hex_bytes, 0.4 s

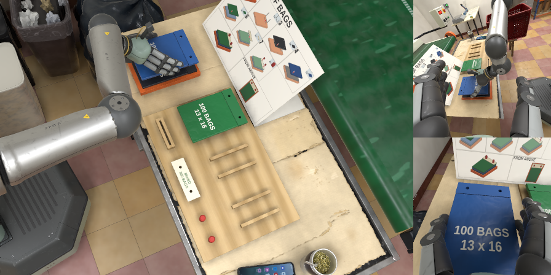R 3 1142 727, 73 60 32, 49 -14 -86, 126, tips 0 -73 144, 23 79 144, 0 79 144, -23 69 145. L -186 885 787, 53 41 -75, -84 35 -41, 126, tips 0 76 145, 23 -74 147, 0 -74 147, -23 -74 147. Base. Camera 2013, 11 93 36, 99 -12 0

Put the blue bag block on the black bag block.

7AE7F28438008008000E8800800800800800800800800800800800800800800800800800800000800800800800800800800800800800800800800800800
